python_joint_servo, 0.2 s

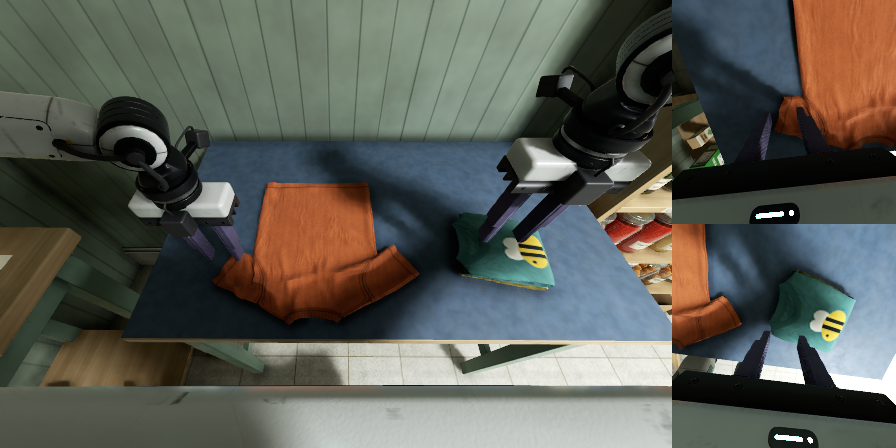R joints 106 65 -100 122 -82 90 57, 376 -273 131, 0 0 -100, -1 -100 0, 47. L joints 113 49 -125 120 -85 67 65, 385 213 50, 0 -1 -100, -1 -100 1, 44. Torso joints 322. Base. Head 0 54. Camera 143 0 481, 58 0 -81, 0 -100 0
right.servo_j([1.857, 1.132, -1.749, 2.134, -1.426, 1.572, 0.998])
right.gripper.move(0.047)
left.servo_j([1.972, 0.849, -2.182, 2.099, -1.481, 1.170, 1.139])
left.gripper.move(0.044)
torso.move(0.322)
base.move(0.000, 0.000, 0.000)
head.move(-0.002, 0.950)

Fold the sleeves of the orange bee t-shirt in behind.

right.servo_j([1.858, 1.137, -1.748, 2.130, -1.428, 1.577, 0.990])
right.gripper.move(0.044)
left.servo_j([1.964, 0.845, -2.187, 2.099, -1.493, 1.164, 1.145])
